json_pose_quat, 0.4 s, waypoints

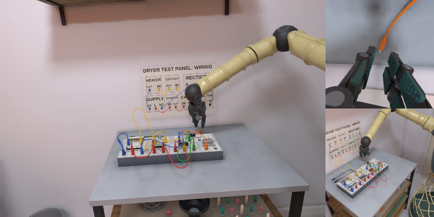R 789 -322 61, 18 -49 -85, 94 34 0, 25. Camera 176 597 499, 66 -68 -30, -73 -68 -6
{"arm": {"position": [0.789, -0.322, 0.061], "rotation": [0.223, 0.551, 0.789, -0.154], "gripper": 0.025}}

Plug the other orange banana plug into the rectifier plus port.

{"arm": {"position": [0.787, -0.321, 0.026], "rotation": [0.214, 0.556, 0.789, -0.148], "gripper": 0.024}}
